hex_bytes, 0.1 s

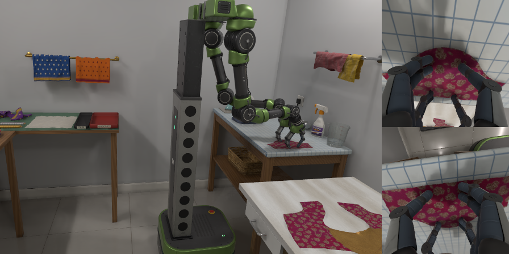R 680 611 1716, -4 100 6, -98 -2 -20, 49, tips 0 -34 145, 12 32 147, -12 32 147. L 655 611 1820, 0 100 -7, 97 2 23, 49, tips 0 34 145, 12 -32 147, -12 -32 147. Base. Camera 1478, 2 30 96, 100 -6 0

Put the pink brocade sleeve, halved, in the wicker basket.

800800800800800800C298008267F38007DC7F98007E17F9800800800800800800C258007D87F98008217FF8008247FF800800800
